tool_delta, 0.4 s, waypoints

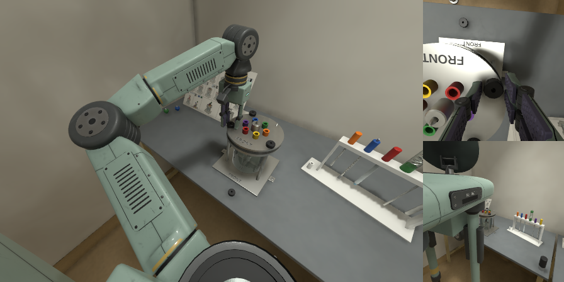R 69 345 445, 0 100 0, -82 0 57, 33. Base. Head 22 45. Camera 1352, 0 70 71, 100 0 0

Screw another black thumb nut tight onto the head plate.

R500500500500500477499 B500500500
